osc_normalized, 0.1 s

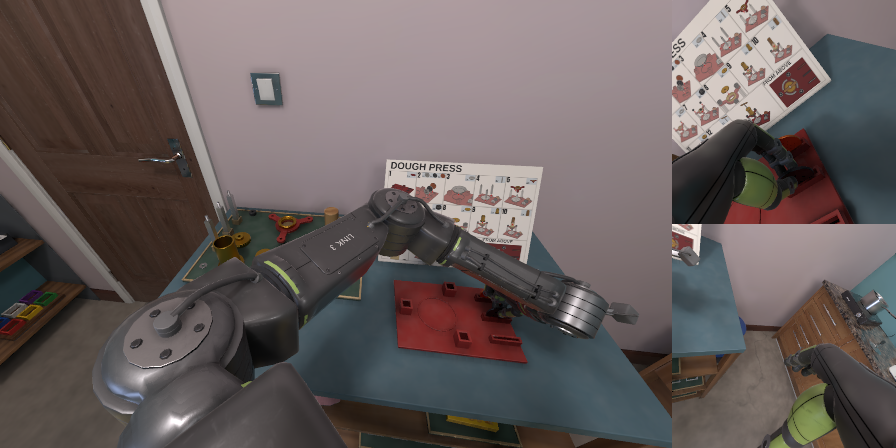R 423 -296 251, 0 0 -100, 100 0 0, 96, tips 15 -12 123, 21 106 124, 4 106 125, -13 107 122, -28 104 102. L 588 91 57, 8 8 -99, -72 -68 -11, 3, tips 15 -37 124, 24 -54 126, 7 -55 125, -10 -43 56, -22 -42 51. Base. Head 51 38. Camera 77 65 573, 50 61 -62, 77 -63 0

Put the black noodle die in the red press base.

[0.000, 0.000, 0.000, 0.000, 0.000, 0.000, -1.00, 0.000, 0.000, 0.000, 0.000, 0.000, 0.000, 0.000, 0.000, 0.000, 0.000, 0.000, 0.000, 0.000, 0.000, 0.000, -0.002, 0.006, 0.075, 0.000, 0.000, 0.000, 0.54, 0.000, 0.028, 0.002, 0.000, -0.025, -0.004, 0.000, -0.031, 0.002, 0.001, 0.009, 0.014, 0.000, 0.010, 0.017, 0.000, 0.000, 0.000, 0.000, 0.000]
